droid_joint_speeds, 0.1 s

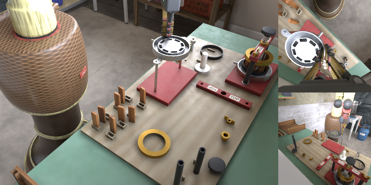R joints -17 12 31 99 -1 37 -6, 530 147 966, 0 -1 -100, -40 92 -1, 2. Torso joints 265. Camera 663 -780 1530, -19 70 -69, 96 26 0

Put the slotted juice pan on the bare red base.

[0.00, 0.05, 0.03, -0.02, 0.00, -0.06, 0.00, 1.00, 0.000]
